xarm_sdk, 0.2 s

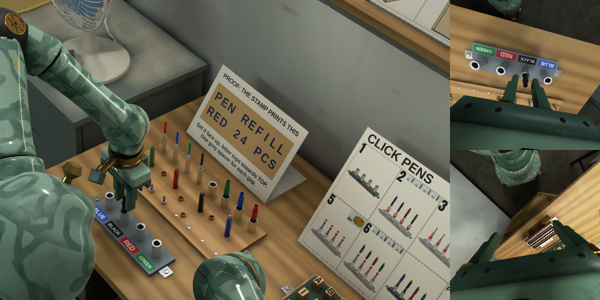R 349 7 243, 0 0 -100, 0 100 0, 110. L 268 500 87, -1 0 -100, -50 87 1, 28. Base. Camera 166 -478 1159, 22 70 -68, 97 -21 10
right.set_servo_cartesian([348.9, 6.8, 243.4, -180.0, 0.0, 180.0])
right.set_gripper_position(850)
left.set_servo_cartesian([267.9, 500.0, 87.1, 179.7, -0.6, -149.9])
left.set_gripper_position(215)
base.move(0.0, 0.0, 0.0)

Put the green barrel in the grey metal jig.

right.set_servo_cartesian([348.8, 6.6, 243.5, -180.0, 0.0, 180.0])
left.set_servo_cartesian([274.7, 500.7, 122.7, 179.7, -0.6, -150.0])
